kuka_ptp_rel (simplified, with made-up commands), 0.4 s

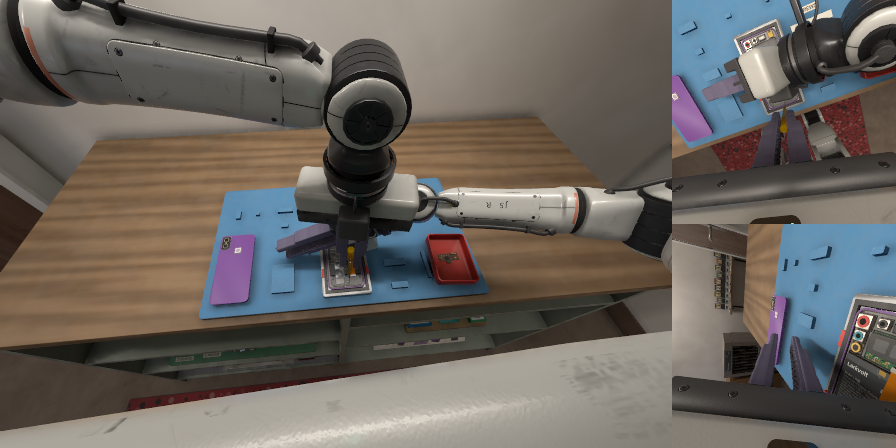R joints 63 43 -93 106 -60 23 -153, 408 51 55, 5 90 -44, -2 -44 -90, 20. L joints 105 3 -97 103 103 -80 84, 330 -57 134, 0 0 -100, -25 -97 0, 10. Torso joints 396. Base. Head -8 54. Camera 142 -10 495, 58 -8 -81, -13 -99 0

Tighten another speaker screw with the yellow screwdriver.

R: PTP_REL {A1 -0.14, A2 0.00, A3 0.05, A4 -0.05, A5 0.03, A6 0.00, A7 -0.15}
L: PTP_REL {A1 4.27, A2 -0.85, A3 -3.70, A4 0.49, A5 3.26, A6 4.54, A7 51.32}
L: GRIP(0.0)
